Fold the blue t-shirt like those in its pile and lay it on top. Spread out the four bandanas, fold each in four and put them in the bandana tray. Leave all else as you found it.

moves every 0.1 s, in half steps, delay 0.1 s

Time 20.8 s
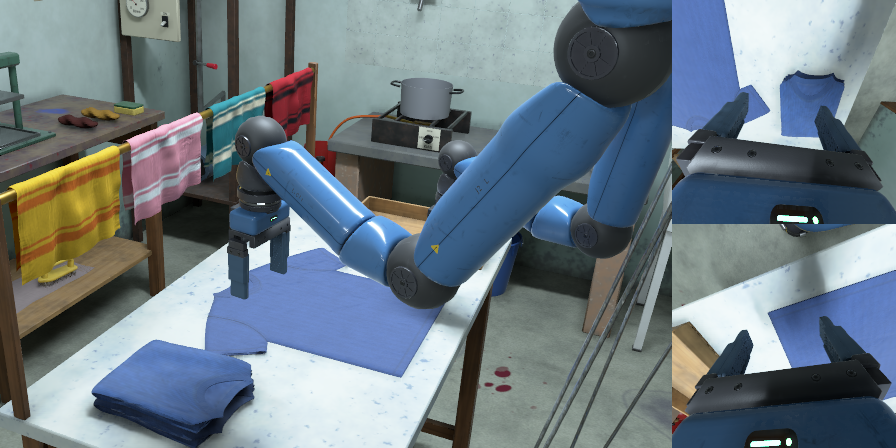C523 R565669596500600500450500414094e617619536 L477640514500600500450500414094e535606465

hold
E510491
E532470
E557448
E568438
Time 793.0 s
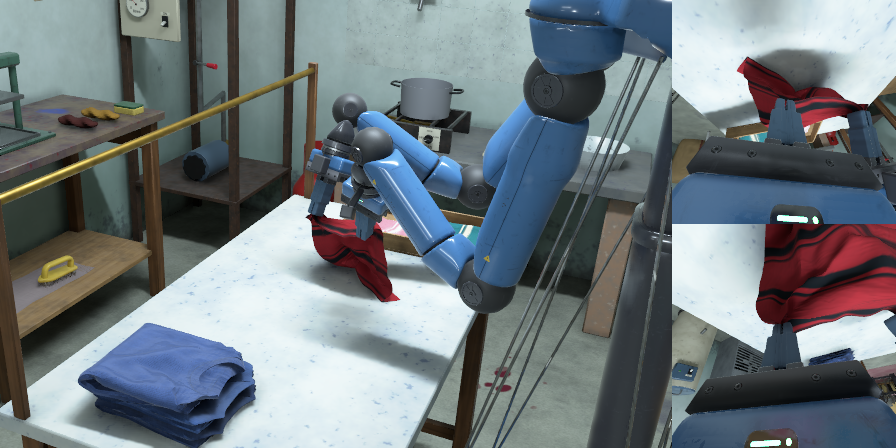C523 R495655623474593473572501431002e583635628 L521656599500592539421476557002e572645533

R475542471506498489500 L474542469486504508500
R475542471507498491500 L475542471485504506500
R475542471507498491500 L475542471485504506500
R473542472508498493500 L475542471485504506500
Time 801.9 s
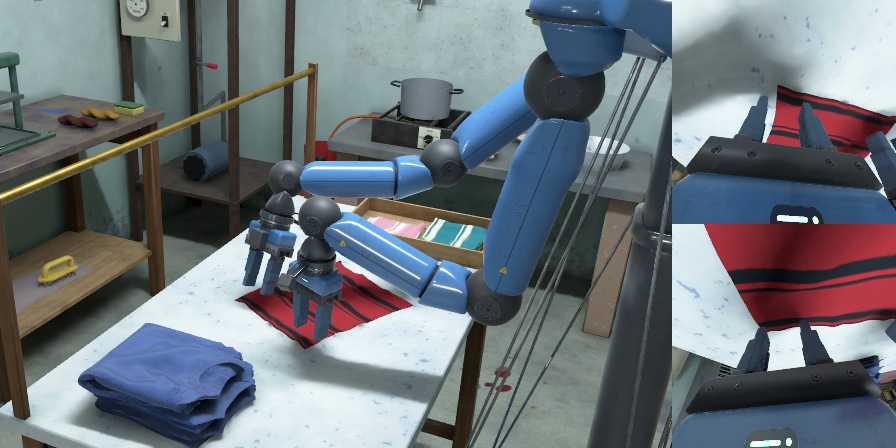C523 R469682588478594474575498433044e561618612 L498683551496600505426494567044e573646524

R517492519510470498504 L518492512503470501500
R517494521510468498500 L521492513504468500500
R518496523509468496500 L523492514504466500500
R518496523511468495500 L523494514504466498500
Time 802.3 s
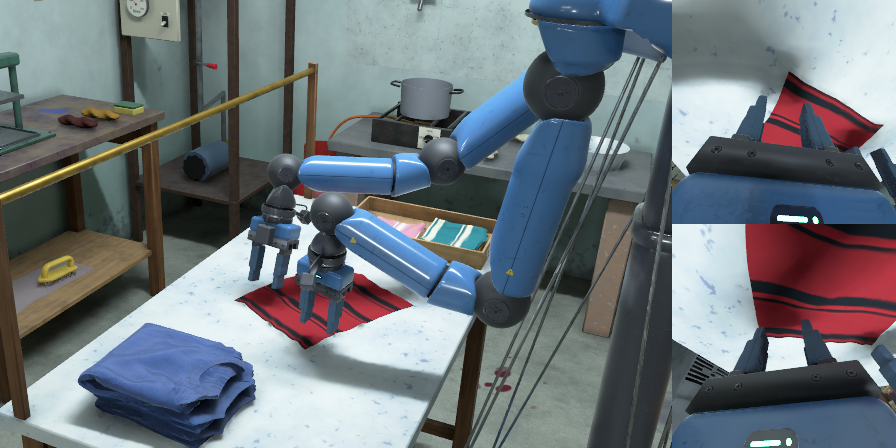C523 R473681593487596476590501456048e560617614 L502681554494600507411491544047e577647523

R518496523512466497500 L523496514504466498500
R515498522510466498500 L521498515504466500500
R517500521509468496500 L522498517503468501503
R517498519508470499500 L521498515502470499500
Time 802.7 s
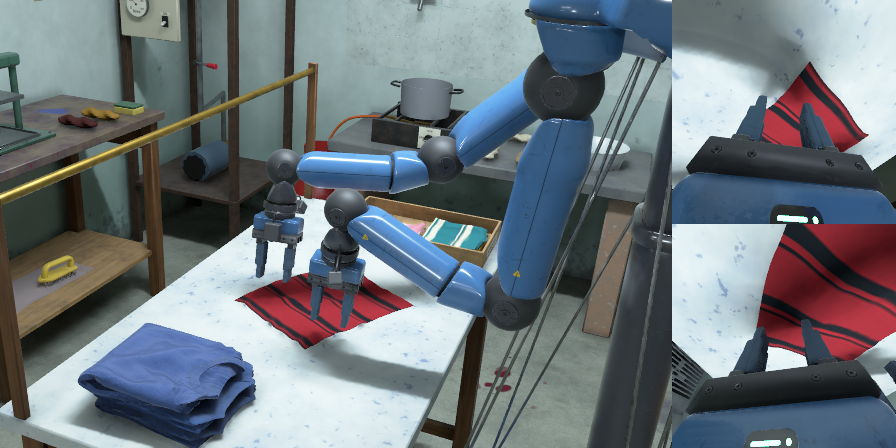C523 R476680597494598481597502477048e559617614 L507680557492599508403490522047e580647523

R514498518508472499503 L519498514502470499500
R513500516508472499500 L519500514502472499500
R512500514506474500500 L518502512503474497500
R515502515506474500500 L518502512503474497500
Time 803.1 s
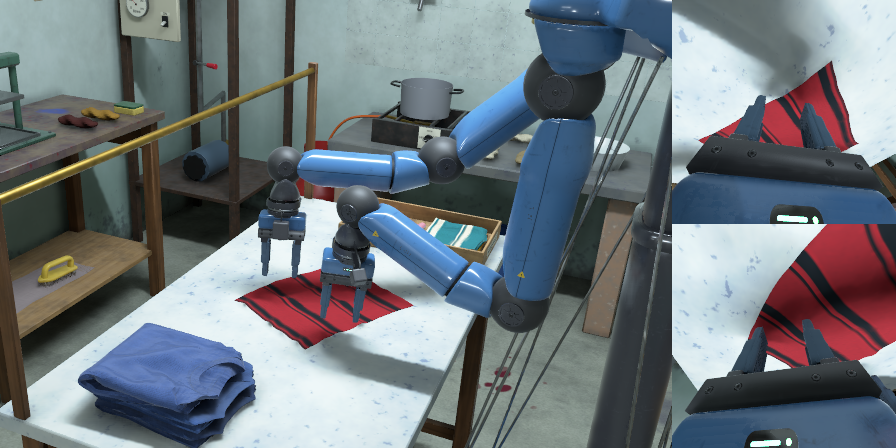C523 R479680601498599486600502500051e560617615 L511680560491599507400491499050e583647522

R515502515506472500500 L517500515501472497500
R512502514504472500500 L517500515501472497500
R512502514505472502500 L517502515502472499500
R512502514507472501500 L516502513502472499500
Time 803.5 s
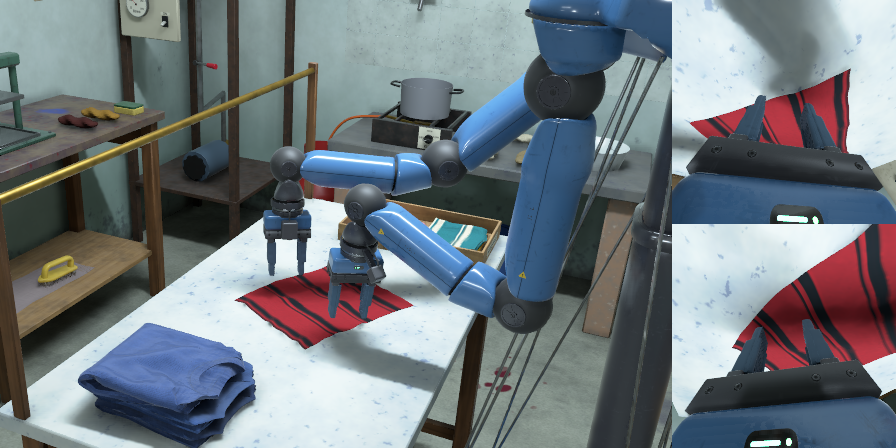C523 R482681605500600491598502521051e562619615 L515680563491599506403493478050e585647521

R512504513506472500500 L518502512503474497500
R512504513504472500500 L519504514503474497500
R512504513505472502500 L518506517503472497500
R512504513505472502500 L515506515502470495500
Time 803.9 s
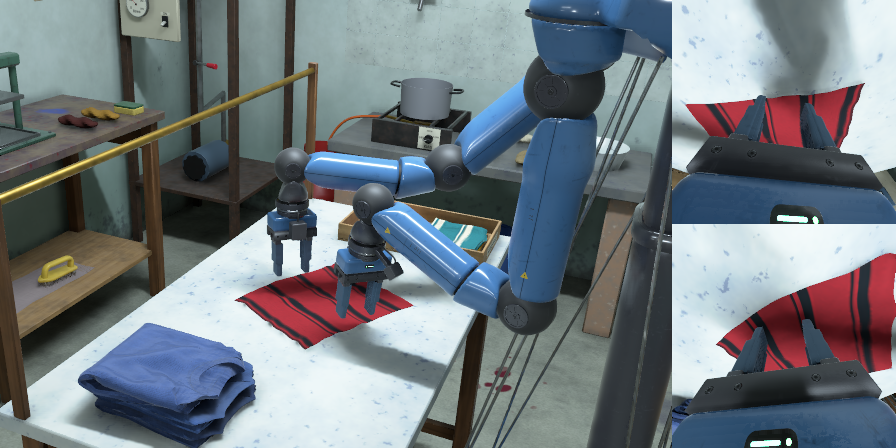C523 R485681608501600495591501542051e564621616 L519681567492599506410495457050e586647520

R512506513505472502500 L517504515502472495500
R509506511504474500500 L514504514503474497500
R507504508504476500500 L513506512501478497500
R507504506503482501500 L510504509501484497500
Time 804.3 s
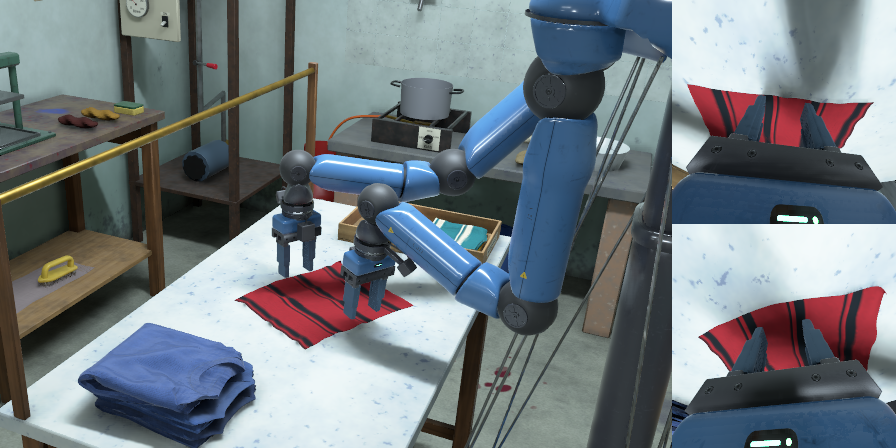C523 R487682610501600499580500560051e566624616 L522682570493600506421499439050e587647520

R504504505501488502500 L507502506501490497500
L503502503502494499500
L501500502500498500500
hold
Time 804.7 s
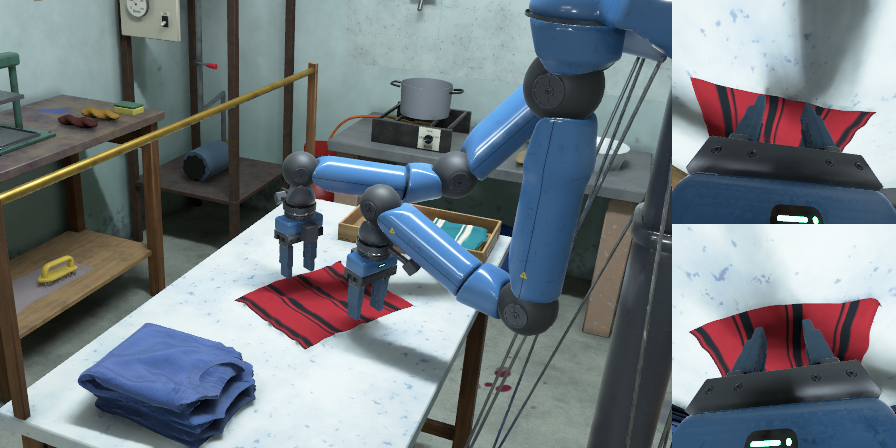C523 R488683611500600500575500566051e568625616 L523683571494600506425500433050e587647520

hold
R498500501 L497502499
R494502502 L494504500
R490506502 L489506500499500498500
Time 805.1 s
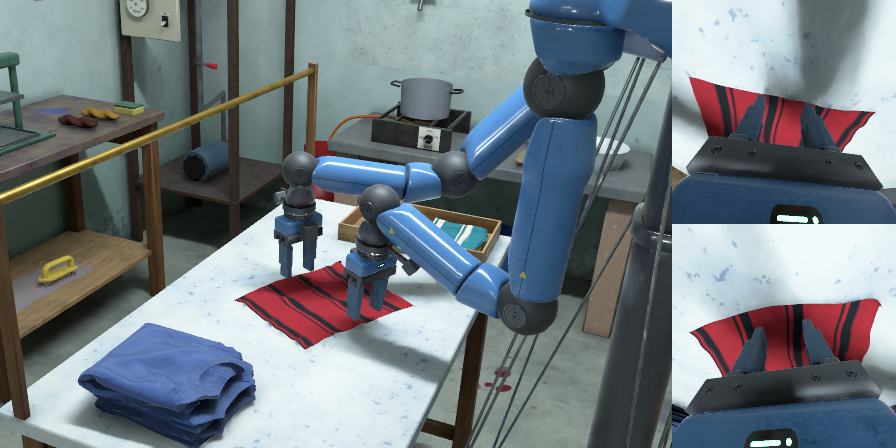C523 R487683611500600500575500566051e568625616 L523683571494600506425500433050e587647520

R490510502 L489508500497500497500
R491512504 L489512500497500497500
R491514504 L489514500497500497500
R492514501 L493514499497500497500
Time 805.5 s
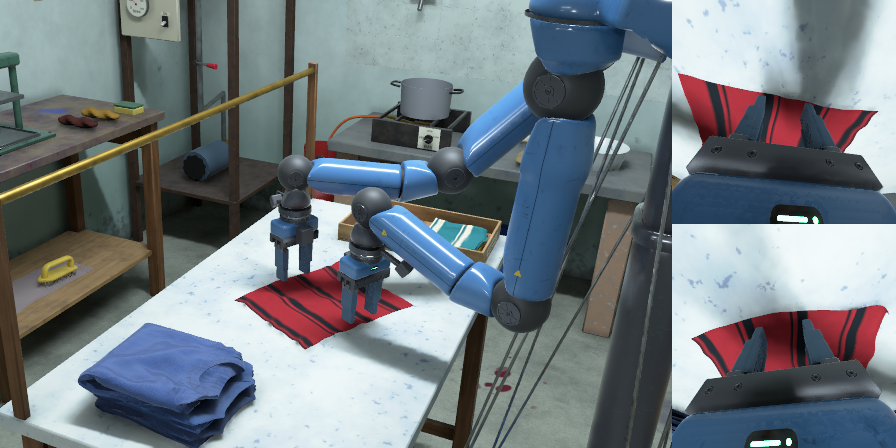C523 R485686612500600500575500566051e565623616 L520686571497600504425500434050e584647522

R496514502 L496514500497500497500
R498514501 L498514501497500497500
R500514500 L500514500497500497500
R500510500 L500510500497500497500
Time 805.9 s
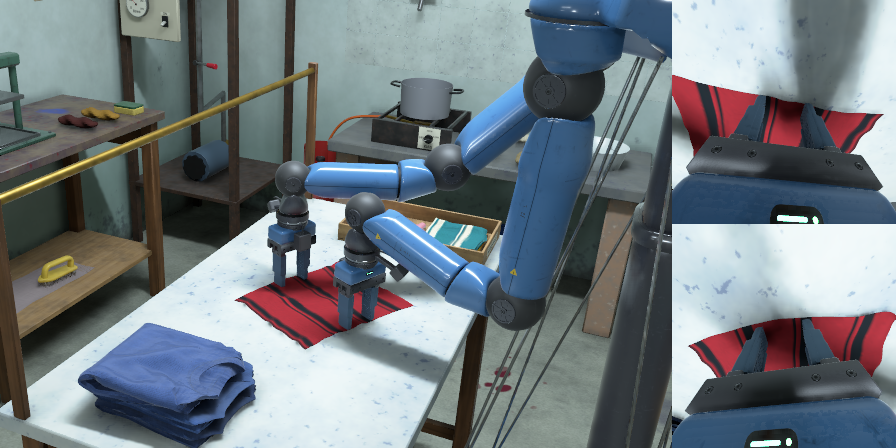C523 R484689612500600500575500566051e564621616 L519689571499600501425500434050e582647523

R502508499 L500508500
hold
hold
R502510499499500498494 L500508500498500501495
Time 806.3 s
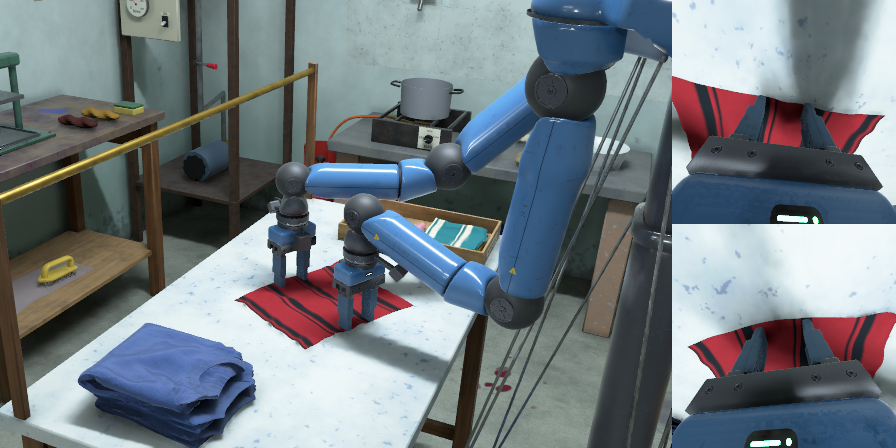C523 R484689612499600500575500566051e563621616 L519690571500600500425500434050e582647524

hold
hold
hold
hold
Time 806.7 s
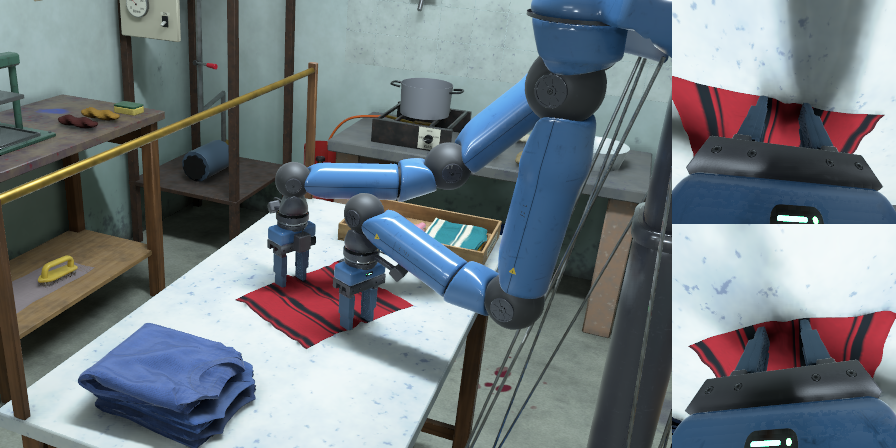C523 R484689612500600500575500566045e563621616 L520690571500600500425500434045e582647524

hold
R502510499500500500496 L499508498500500500495
hold
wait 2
R502510499499500498495 L499508498497500499496
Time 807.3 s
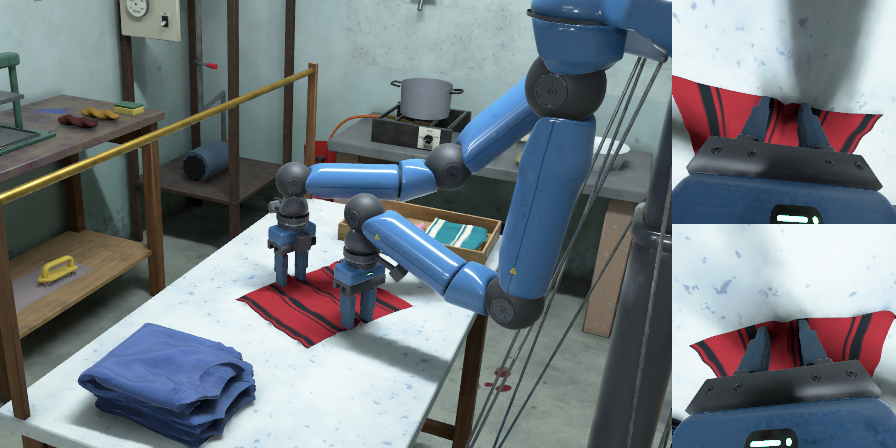C523 R484689612499600500575500566041e563621616 L520690571500600500425500434041e582647524

hold
L499508498500500500500
hold
R502510499500500500495 L499508498500500500494
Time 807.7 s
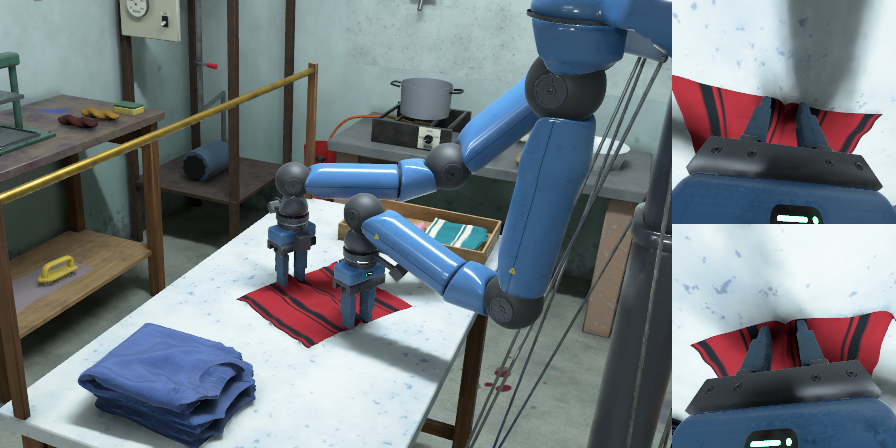C523 R484689612500600500575500566037e563621616 L520690571500600500425500434037e582647524

hold
hold
hold
R502510499499500498495 L499508498497500499496
